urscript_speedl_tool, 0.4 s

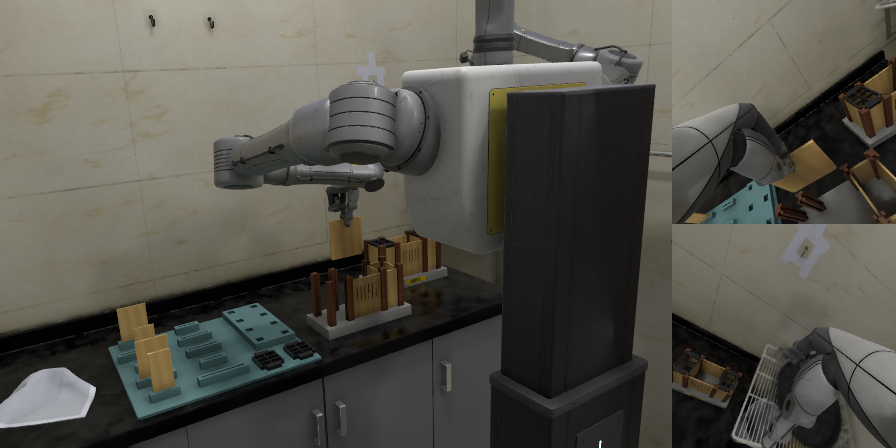R 372 115 1668, 0 100 0, -39 0 92, 104, tips 9 -10 133, 25 112 135, 7 113 135, -11 113 131. L 6 369 1453, -4 100 6, 50 7 -86, 0, tips 17 -44 134, 18 -58 135, 7 -49 68, -11 -47 60. Base. Camera 647, -1 25 97, 100 5 0

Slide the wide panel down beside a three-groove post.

speedl(in_tool([0.002, 0.000, -0.001, 0.00, 0.00, 0.00]), a=5) # right
rq_move(0) # right
set_thumb([0.000, 0.000, 0.000]) # right
set_index([0.000, 0.000, 0.000]) # right
set_middle([0.000, 0.000, 0.000]) # right
set_ring([0.000, 0.000, 0.000]) # right
speedl(in_tool([0.013, 0.005, 0.030, 0.00, 0.00, 0.00]), a=5) # left
rq_move(255) # left
set_thumb([0.000, 0.000, 0.000]) # left
set_index([0.000, 0.000, 0.000]) # left
set_middle([0.000, 0.000, 0.000]) # left
set_ring([0.000, 0.000, 0.000]) # left
set_base([0.000, 0.000, 0.000])
